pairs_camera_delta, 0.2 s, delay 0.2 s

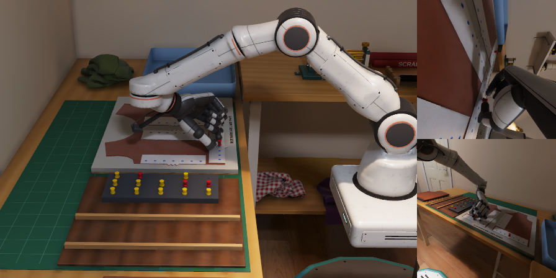R 35 10 1629, 70 70 15, 25 -44 86, 10, tips 24 45 154, 25 89 157, 9 62 105, -14 57 94, -30 56 84. Base. Camera 785, 1 -89 -46

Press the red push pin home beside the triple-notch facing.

position x=-14 y=-36 z=-15 rotation rx=+1.6 ry=-2.7 rz=+5.4 grip=-1 thumb thumb_x=+0 thumb_y=+0 thumb_z=+0 index index_x=+0 index_y=+0 index_z=+0 middle middle_x=+0 middle_y=+0 middle_z=+0 ring ring_x=+0 ring_y=+0 ring_z=+0 little little_x=+0 little_y=-1 little_z=+1 | base forward=+0 left=+0 turn_left=+0.0
